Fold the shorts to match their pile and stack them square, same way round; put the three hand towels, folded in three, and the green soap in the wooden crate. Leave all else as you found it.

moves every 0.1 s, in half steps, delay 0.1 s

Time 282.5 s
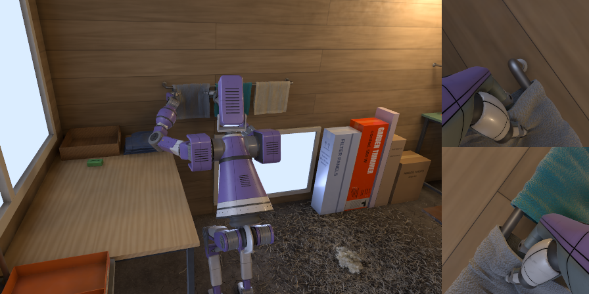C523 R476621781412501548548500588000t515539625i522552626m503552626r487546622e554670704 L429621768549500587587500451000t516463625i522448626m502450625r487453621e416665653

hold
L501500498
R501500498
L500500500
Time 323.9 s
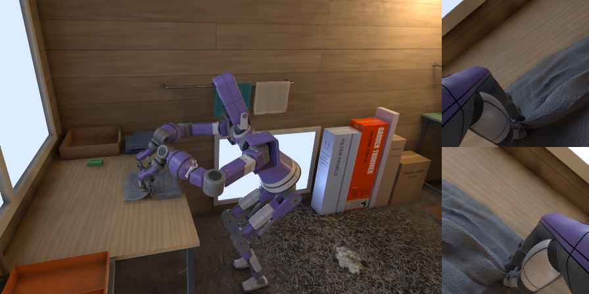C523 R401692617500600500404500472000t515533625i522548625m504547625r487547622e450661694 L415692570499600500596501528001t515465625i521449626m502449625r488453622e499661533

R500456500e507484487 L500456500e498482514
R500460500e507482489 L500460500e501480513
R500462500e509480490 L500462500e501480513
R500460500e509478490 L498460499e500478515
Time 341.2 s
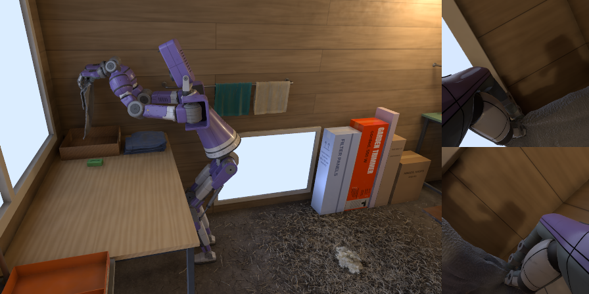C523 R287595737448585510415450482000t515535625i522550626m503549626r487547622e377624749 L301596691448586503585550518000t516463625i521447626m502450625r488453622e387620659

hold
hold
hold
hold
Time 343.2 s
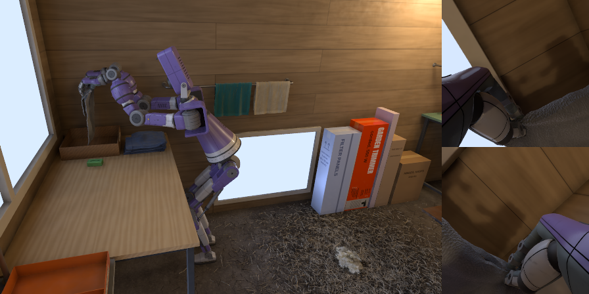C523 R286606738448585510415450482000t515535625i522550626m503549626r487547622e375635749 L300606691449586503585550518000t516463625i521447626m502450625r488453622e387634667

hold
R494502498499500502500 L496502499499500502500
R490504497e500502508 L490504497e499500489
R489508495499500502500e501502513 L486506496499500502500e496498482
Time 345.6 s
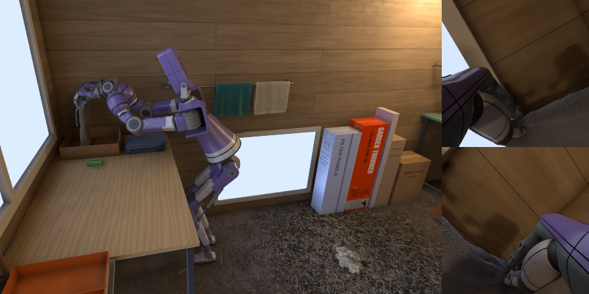C523 R278622735441580509420443483000t515535625i522550626m503549626r487547622e377648753 L292622688442581501580557517000t516462625i521447627m502450625r488453622e386642651

R527516507501500490500 L527512507503500490500e499492479
R525516507503500490500 L525514507503500490500e501500490
R523518506503500490500 L523518508503500490500e501506498
R521518508503500488500 L521522508501500488500
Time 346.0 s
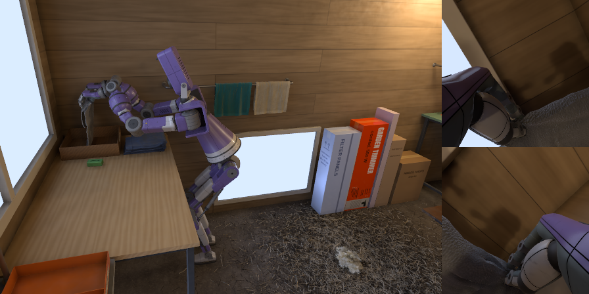C523 R285625737446584510416448482000t515535625i522550626m503549626r487547622e378651755 L298625690447585503584552518000t516463625i521447626m502450625r488453622e386641647

R519518507503500488500 L521520506501500488500
R519520505501500490500 L521520506503500488500
R521522506501500490500 L519520505503500490500
R521524506503500488500 L519522505503500490500
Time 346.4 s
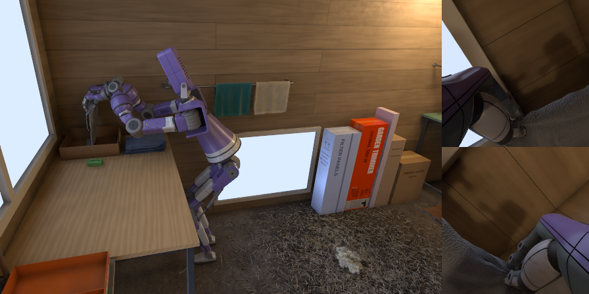C523 R289630738453588511412455481000t515535625i522550626m503549626r487547622e379653757 L303630691454589504588544519000t516463625i521447626m502450625r488453622e386643647

R519522505503500488500 L519522505503500488500
R519522505503500488500 L519522505501500488500
R519522505503500488500e506504516 L519524507501500488500
R519522505501500490500e506504518 L521522508503500488500e502502492
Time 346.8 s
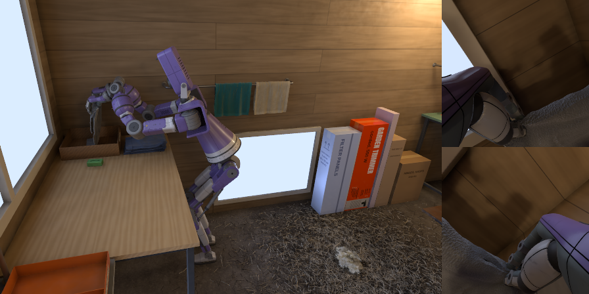C523 R294635740460591513409463481000t515535625i522550625m503549626r487547622e380655758 L308635692462592506591537520000t515463625i521447626m502450625r488453622e387646648

R519522507501500490500 L521520508503500490500e500496484
R519522505503500488500 L519522505501500490500e499492481
R517518505503500488500 L516520502501500490500e498490483
R510512503 L510512503502500492500e499492489
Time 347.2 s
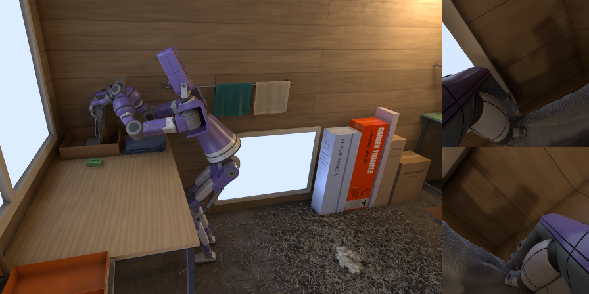C523 R299641741469594515406472480000t515535625i522550625m503549626r487547622e381657761 L313641694470595507594528520000t515463625i521447626m502450625r488453622e387645644

hold
hold
hold
R500500500
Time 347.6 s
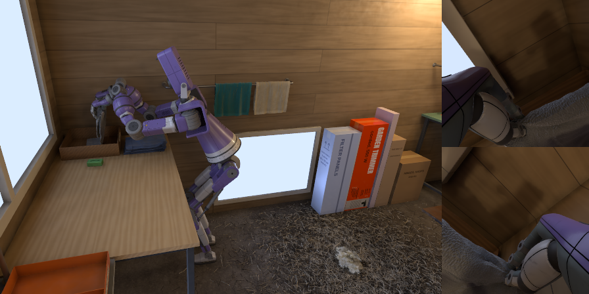C523 R300642741470594515406474480000t515535625i522550625m503548626r487547622e381657761 L314641694472596508594526521000t515463625i521447626m502450625r488453622e387644644

hold
hold
hold
hold
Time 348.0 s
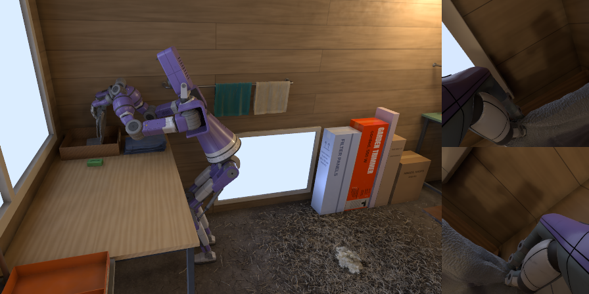C523 R300642741470594515406474480000t515535625i522550625m503548626r487547622e382657761 L314641694472596508594526521000t515463625i521447626m502450625r488453622e387644644

hold
hold
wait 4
R504504501501500498500 L504504501501500498500
R508508502501500496500 L508508502501500496500e500496492
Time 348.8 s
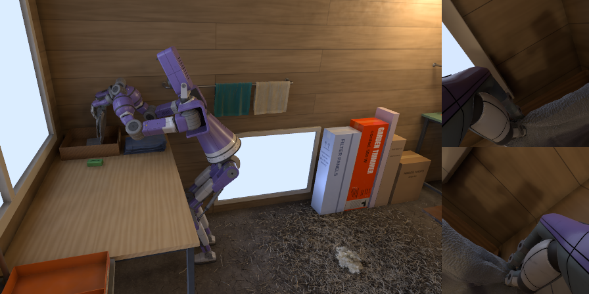C523 R300642741470594515406474480000t515535625i522550625m503548626r487547622e382657761 L314641694472596508594526521000t515463625i521447626m502450625r488453622e387644644

R508512502502500494500 L510512503502500494500e501496488
R510514503502500492500 L510512501502500494500e501496490
R512516503502500492500 L510516503502500492500e500496492
R514518504502500492500 L512518503503500490500e500496492
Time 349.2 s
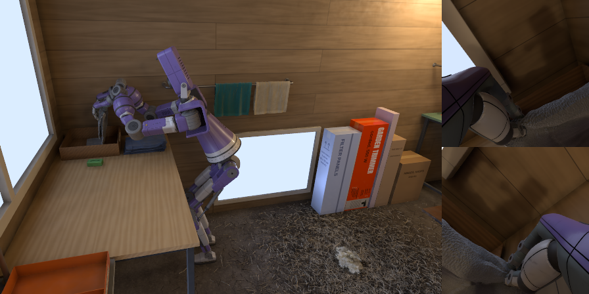C523 R302644742475595516405478479000t515535625i522549625m503548626r487547622e382658762 L316644695476597509595522521000t515463625i521447626m502450625r488453622e387644642

R514520504501502490500 L514520504501500490500e500498492
R514520504501502488500 L515520504501500490500e500496492
R515522504503500488500 L515522504503500488500e501496490
R515524504503500490500 L514522504503500488500e501494488
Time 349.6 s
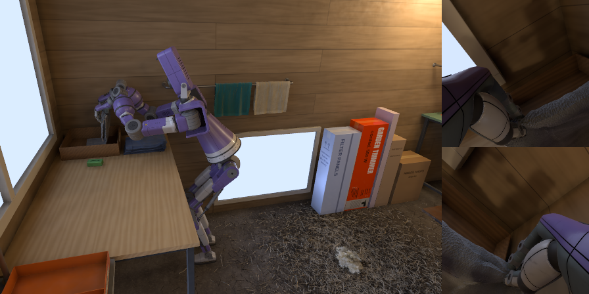C523 R306649743482597517403486480000t515535625i522549625m503548626r487547622e383659762 L319649696483598510597515521000t515463625i521447626m502450625r488453622e387643641

R514524504503500490500 L514524504503500490500e500490485
R514524504503500488500 L515524504503500490500e500488485
R515524504501500488500 L515524504501502488500e501494490
R513522506501500488500 L514522504501502488500e502498494
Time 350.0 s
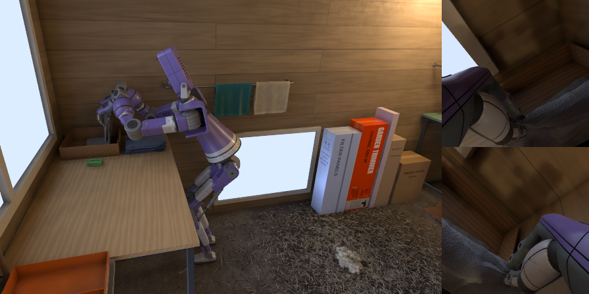C523 R309654744490598519402494479000t515535625i522549625m503548626r487547622e384661763 L323654697491599512597507521000t515463625i521447626m502450625r488453622e387641638

R511520505503500490500 L512520503503500490500e502498494
R512520503502500492500 L512520503503498490500e502498494
R510518503502500492500 L510518503502500492500e500496494
R510516503502500492500 L508514502502500492500e500494494
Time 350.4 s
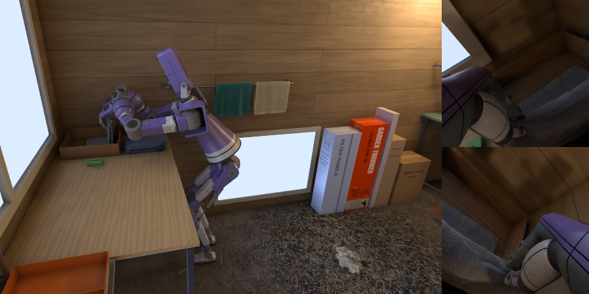C523 R312659745496598520402501479000t515534625i522549625m503548626r487547622e385663764 L326659698498599514598499521000t515463625i521447626m502450625r488453622e387641636

R508512502502500494500 L508512502502500494500e499494496
R506510502502500494500 L506510502501500496500e499492496
R502510501 L502510501501500496500
R498510499 L498510499
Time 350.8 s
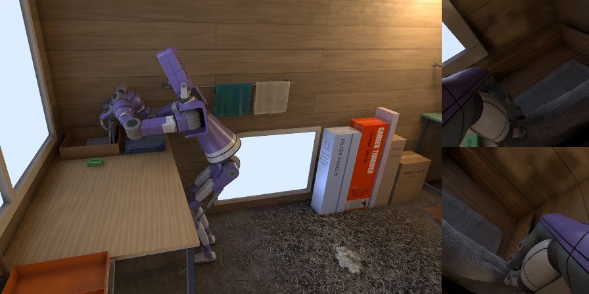C523 R314662745501598522402505479000t515534625i522549625m503548626r487547622e385663764 L327662698502599515598495521000t515463625i521447626m502450625r488453622e387639635

R496512499501500498500 L498512499
R497514497 L498514499501500498500
R497514497501500498500 L497514497
R494514498 L494514498501500498500
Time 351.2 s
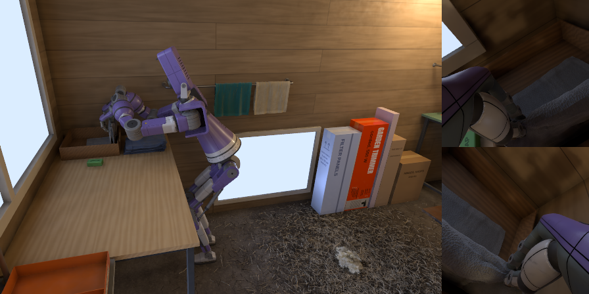C523 R313665745502598522402506479000t515534625i522549625m503548626r487547622e385664764 L327664698503599515597493521000t515463625i521447626m502450625r488453622e387641635

R494516498501500498500 L492516498501500498500
R492516498501500496500 L492516498501500496500
R490514497 L493516496
R491514495 L491514495
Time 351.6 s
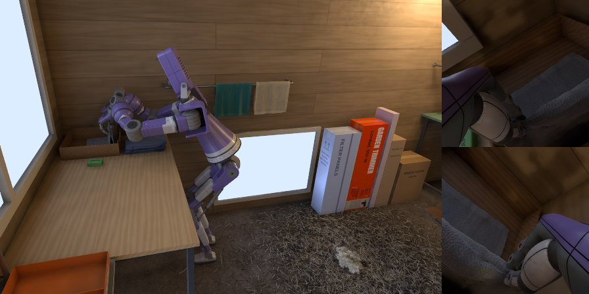C523 R312668744504597522403508479000t515534625i522549625m503548626r487547622e385665763 L325668697505599516597491521000t515463625i521447626m502450625r488453622e387642635

R489516495 L487514494
R487514494 L487514494499500502500
R491508495499500502500 L490508497
hold
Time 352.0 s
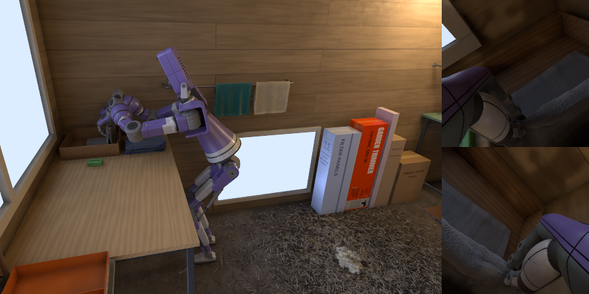C523 R309671743504597522403508479000t515534625i522549625m503548626r487547622e385665762 L323671696505599515597492521000t515463625i521447626m502450625r488453622e387643635

L500500500
hold
hold
R490506497 L490504497
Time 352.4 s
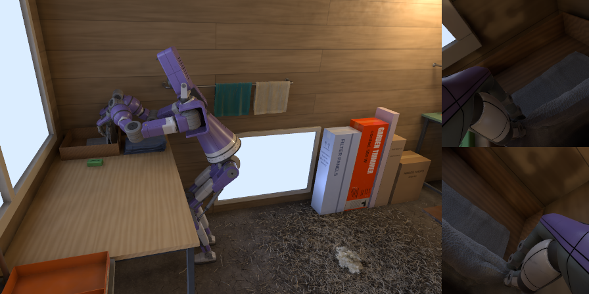C523 R309671743503597522402507479000t515534625i522549625m503548626r487547622e386666762 L323671696504599515597492521000t515463625i521447626m502450625r488453622e388644635

R481512495 L483510493
R477514492 L479514492
R479514492 L477516492499500502500
R479514494499500502500 L477516492
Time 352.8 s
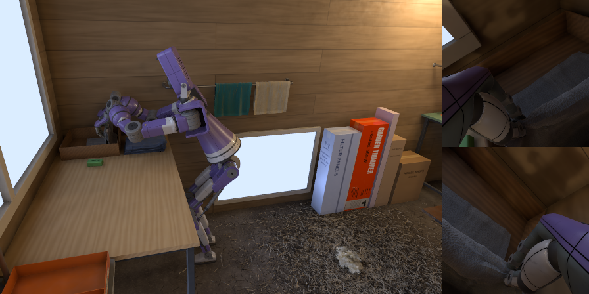C523 R305674742503597522402508479000t515534625i522549625m503548626r487547622e385665760 L319673695504599515597492521000t515463625i521447626m502450625r488453622e387644636

R479516494499500504500 L479516492499500502500
R479516492 L479516492499500502500
R479518492499500504500 L481516493499500504500
R479518492 L481518493499500504500
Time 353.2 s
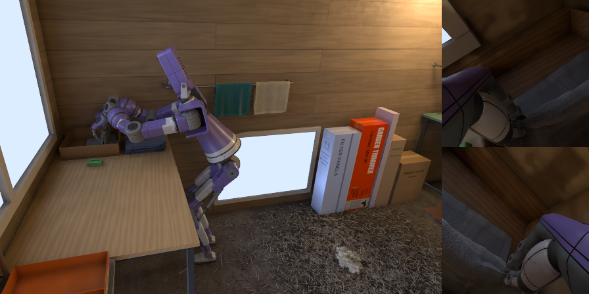C523 R300677740501598521402506479000t515534625i522549625m503548626r487547622e384664758 L314677693503599515598494521000t515463625i521447626m502450625r488453622e387645637

R481518493499500504500 L479518494499500504500
R481516493 L479518494
R481520493499500502500 L481518493499500504500
R481518493501500504500 L482518491
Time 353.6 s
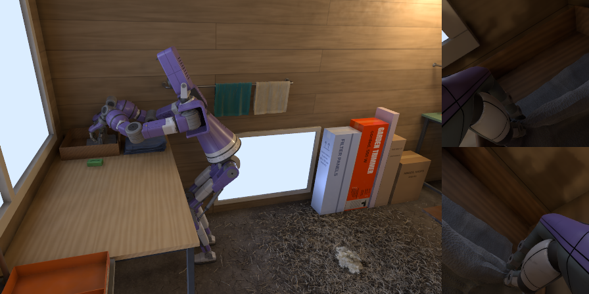C523 R296681739499598521402503479000t515534625i522549625m503548626r487547622e384664756 L310681692500599514598497521000t515463625i521447626m502450625r488453622e388646638

R481518493501500504500 L481518493499500504500
R481518495499500504500 L481518493499500504500
R481516495 L483518493499500504500
R483516493499500504500 L483516493
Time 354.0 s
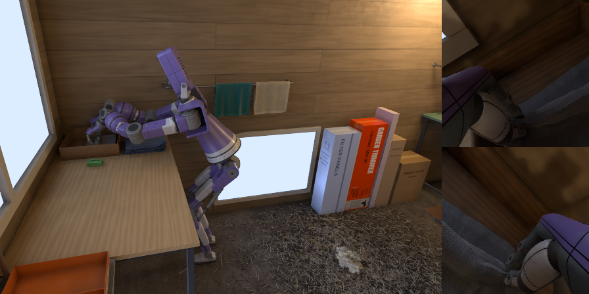C523 R292685738496598521402501479000t515534625i522549625m503548626r487547622e383664754 L305685690498599513598499521000t515463625i521447626m502450625r488453622e388647640

R484516492 L483516493501500502500
R483516493499500502500 L483516495501500502500
R483514495499500502500 L483516493499500502500
R485516494499500502500 L485514494
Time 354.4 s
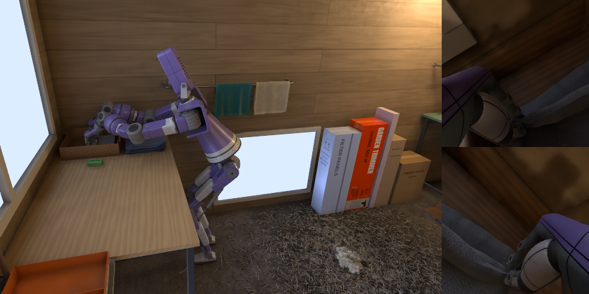C523 R288689736495598520402499479000t515534625i522549625m503548626r487547622e382662752 L301689689496599513598501521000t515463625i521447626m502450625r488453622e388649641

R487514494499500502500 L487514494499500502500
R487512494 L487512494
R487512494499500502500 L486512496499500502500
R488510497 L486510496
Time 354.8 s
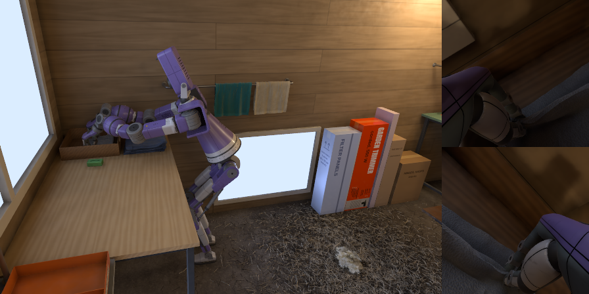C523 R285692735494598520402498479000t515534625i522549625m503548626r487547622e381661750 L298692688495599513598502521000t515463625i521447626m502450625r488453622e388649643

R488510497499500502500 L489510495499500502500
R489510495 L491508495
R491510495 L490510497499500502500
R492508498 L492508498
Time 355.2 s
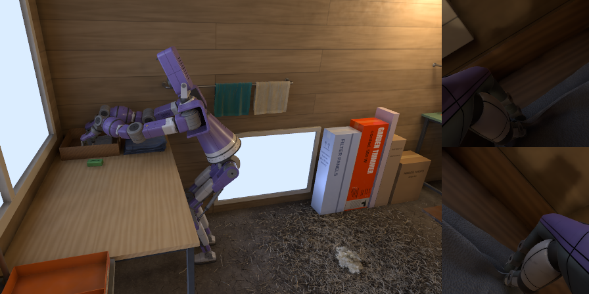C523 R282694734493598519402497479000t515534625i522549625m503548626r487547622e380659748 L296694687494599513598503521000t515463625i521447626m502450625r488453622e388649645

R494508498499500502500 L492508498
R496506499
hold
hold
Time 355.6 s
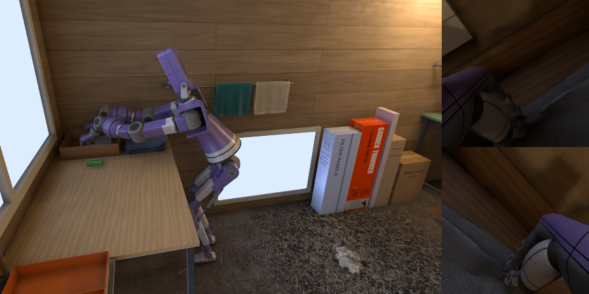C523 R281695734492598519402496479000t515534625i522549625m503548626r487547622e380658747 L295695686494599513598504521000t515463625i521447626m502450625r488453622e387649647

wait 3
L499502498
hold
hold
L500502500
hold
Rt504537483i497479490r500501500 Lt504465483
R498504499t503527489i498489495m501497497r500506501 L498502499499500502500t502476489i498515493m502504496r499494501
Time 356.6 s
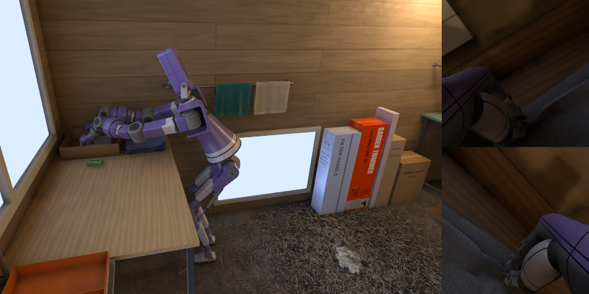C523 R281695733492598519402496479000t515534625i522549625m503548626r487547622e380658747 L295695686494599513598504521000t515463625i521447626m502450625r488453622e387649647

R496504499499500502500t501506497i499506500m501510499r499517502 L496502499499500504500t500497497i500497498m502490499r499487501
R496502499500500506500t501491499i500519500m500523502r500519501 L496502499499500504500t500512500i500485500m502482501r499479500
R496502499500500506500t501487500i500519500m501518500r500519500 L496500499498500506500t500516501i502484500m502484501r500482500e500498494
R496502499498500506500t502485501i500518499m500513499r501510499 L496500501498500508500t500517501i501485499m501488500r501490499e500498492
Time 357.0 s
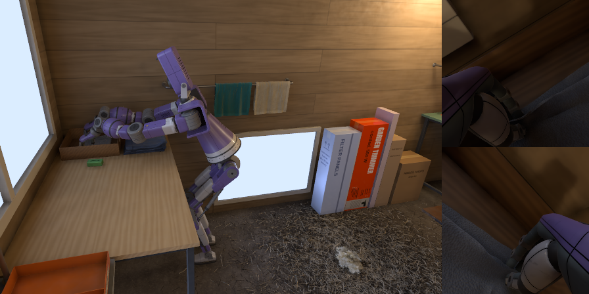C523 R280695733489598519402493479015t515532624i521561626m504564627r487564623e380659747 L294695686491599512598506521014t515466624i521438626m504437626r486437622e388650647

R496500499498500508500t501489500i500507499m500503498r501504499 L494500498500500508500t500512500i500495499m500495499r501496499
R496500501498500506500i500501500 L496500499500500506500t500508500m500499500
R496500499498500506500i500498500r500500499 L496500499498500506500r500499500
R496500499498500506500 Lt500503500
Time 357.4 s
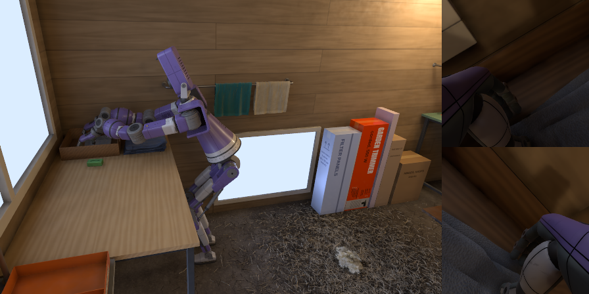C523 R279695733485597518403489479036t516520624i521571625m504570625r488570622e381661748 L293695686486598511597512521036t515480624i521429625m504430625r487430621e388650645

R496502499499500504500t500500501i500499500 L496502499499500504500t500501500
R494500498498500506500t500501500 L494500498498500506500t500499500
R490500497498500508500t500503500 L490500497498500508500t500498500
R488500497498502508500 L488500497498500508500t500497500
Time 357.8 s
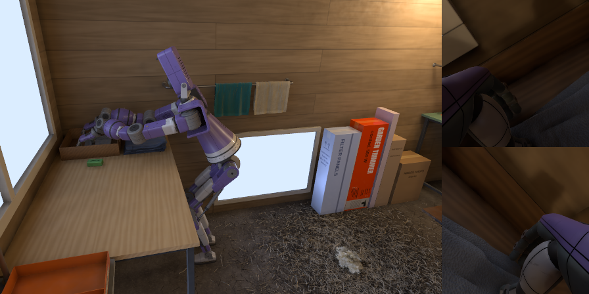C523 R278695733480597517404483479036t515519624i521570625m504570625r488570621e382662748 L291695685481598510596516521036t515481624i521430625m504430625r487430621e388650644

R486498496497500510500t500504500 L488500497499500510500t500496500
R488496497499500512500t500504500 L488496497499500512500
R488494497499500512500t500504500 L488494497497500512500t499496500
R490488497497500512500 L488488497497500512500
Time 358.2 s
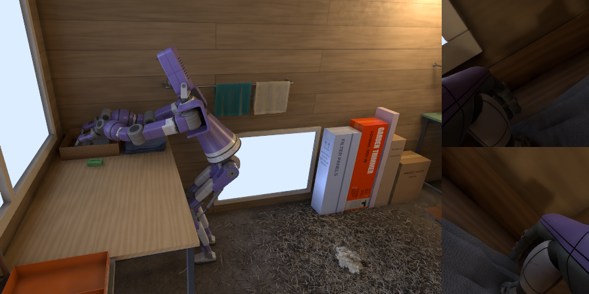C523 R275694732473595516405477480032t515523624i521570625m504570625r488570621e382663748 L289694685475596509595523521033t515478624i521430625m504430625r487430621e388651644

R490482497497500512500 L490482497497500512500t499497500
R492470498499500510500 L493470496497500512500t500499500
R494460498499500510500t500499500 L494460498499500510500
R496456499498500508500 L496456499500500506500t500501500
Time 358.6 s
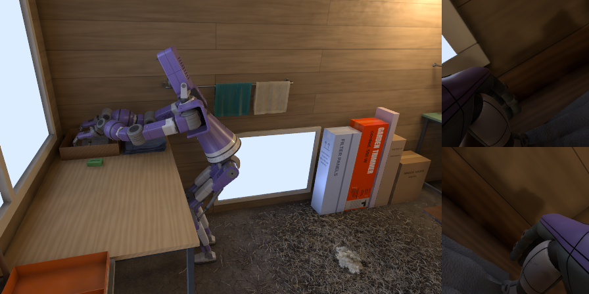C523 R273689731466593514407469480031t515525624i521570625m504570625r488570621e383664749 L287689684466594506593532520030t515475624i521430625m504430625r487430621e388651643

R500460500499500504500 L500458500499500504500
R502458501 L502458501
R504458501 L504460501
R506460502 L506462502e496478491
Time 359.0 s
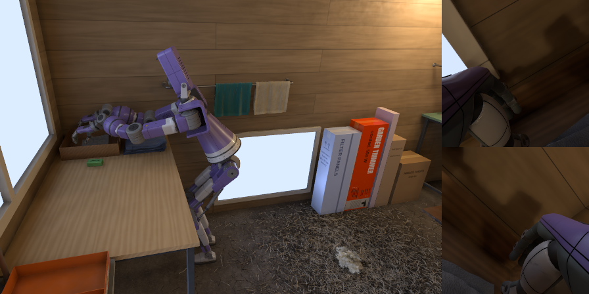C523 R273679731463592514408466480032t515524624i521570625m504570625r488570621e382663750 L287679684464593506592534520031t514476624i521430625m504430625r487430621e388648641

R508464502 L507462504
R510466503 L510466503
R510466503 L510468503
R512470503 L510470503
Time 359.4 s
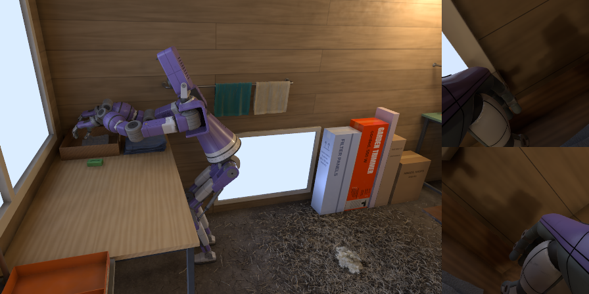C523 R275670732463592514408466480032t515524624i521570625m504570625r488570621e382661751 L289671685464593506592534520031t514476624i521430625m504430625r487430621e387643638

R512474503 L512474503
R512478503 L511478505
R510482503 L510482503
R506490502 L506488502
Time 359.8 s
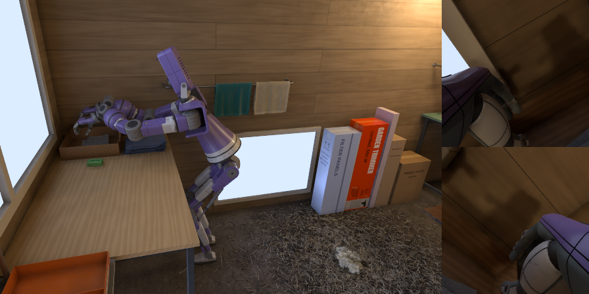C523 R277666732463592514408466480032t515524624i521570625m504570625r488570621e382661752 L291666685464593506592534520031t514476624i521430625m504430625r487430621e387642637

hold
hold
hold
B499501499
B497503498
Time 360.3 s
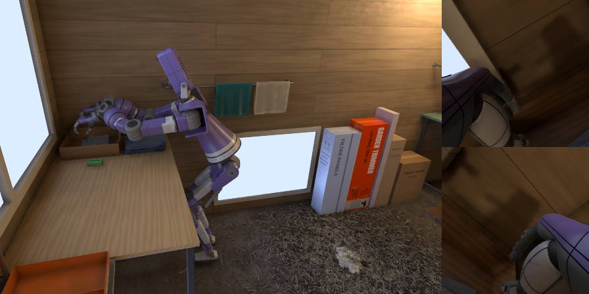C523 R278665733463592514408466480032t515524624i521570625m504570625r488570621e382661752 L291665685464593506592534520031t514476624i521430625m504430625r487430621e387642637

B493507495
B489512493
B485516490
B482519488
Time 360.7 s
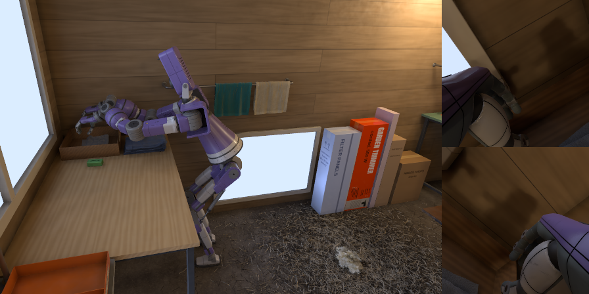C523 R283665733463592515408466482032t515524624i521570625m504570625r488570621e388661750 L296665685464593507592534518031t514476624i521430625m504430625r487430621e391642634

B479521486
R500500500 B476525483
B473528481
B471531480
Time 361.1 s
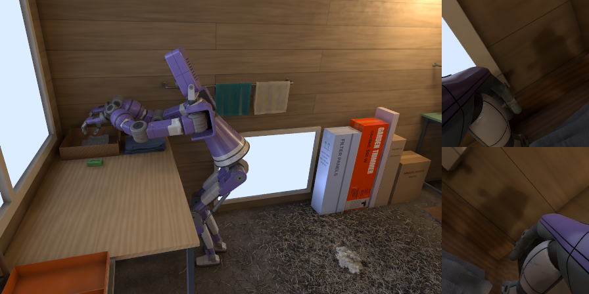C523 R295665733464592516407466486032t515524624i521570625m504570625r488570621e398661747 L305665685465593508593534514031t514476624i521430625m504430625r487430621e396642631

B470532479
B468534478
B466536477
B464538475
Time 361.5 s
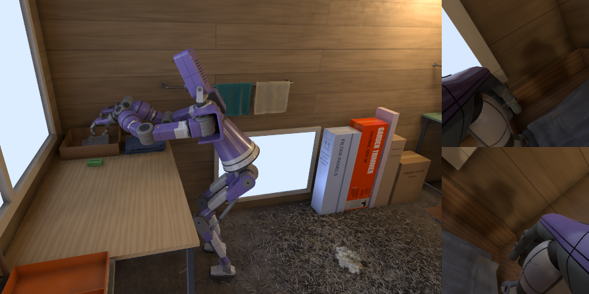C523 R312665732465592518406466493032t515524624i521570625m504570625r488570621e416661739 L320665683465593511594534508031t514476624i521430625m504430625r487430621e407642623

B464538475
B464538475
B464539475
B463539474
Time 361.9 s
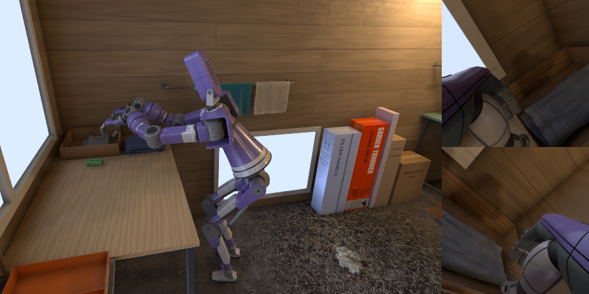C523 R336665728467592521406466501032t515524624i521570625m504570625r488570621e442661725 L339665679466593514594534499031t514476624i521430625m504430625r487430621e422642611

B465537476
B465537476
B467535477
B469533478
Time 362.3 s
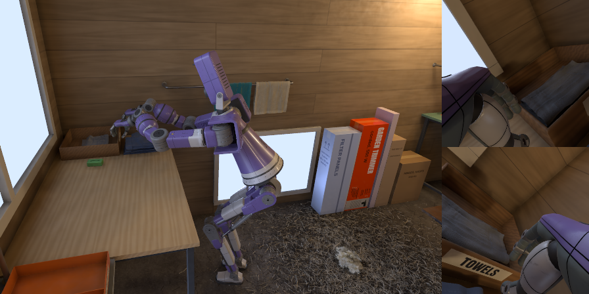C523 R353665724468592524406466507032t515524624i521570625m504570625r488570621e456661716 L353665675467593516594534493031t514476624i521430625m504430625r487430621e430642603

B471531480
B474528482
B476525483
B479522485
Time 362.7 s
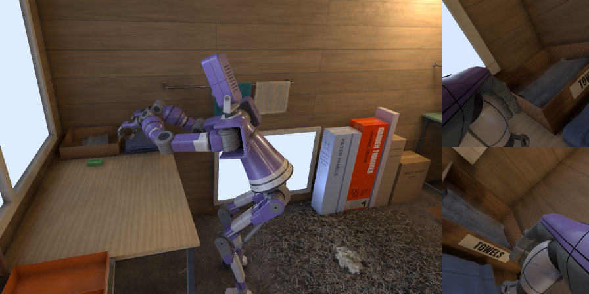C523 R368665720470592525407466513032t515524624i521570625m504570625r488570621e471661705 L365665671468593518593534488031t514476624i521430625m504430625r487430621e438642594

B482518488
B485515490
B489512493
B493508495
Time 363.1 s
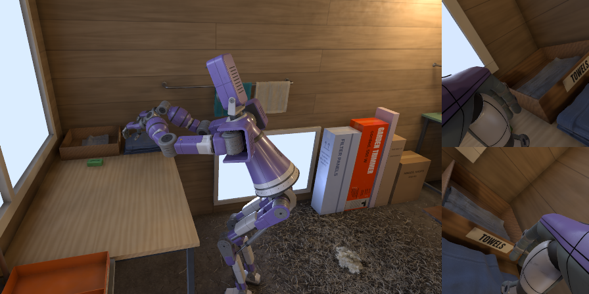C523 R378665716471592527407466516032t515524624i521570625m504570625r488570621e482661696 L373665667469593519593534484031t514476624i521430625m504430625r487430621e444642587

hold
hold
hold
hold
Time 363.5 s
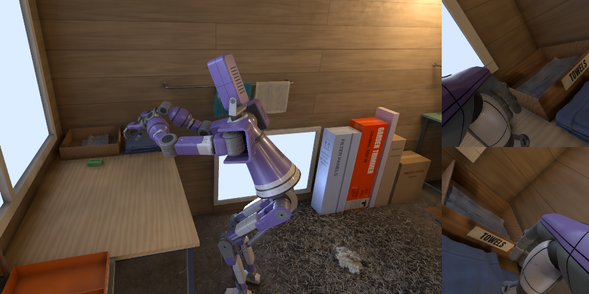C523 R379665716471592527407466516032t515524624i521570625m504570625r488570621e482661696 L374665667469593519593534484031t514476624i521430625m504430625r487430621e444642586

hold
hold
Re507490520
Re513480539
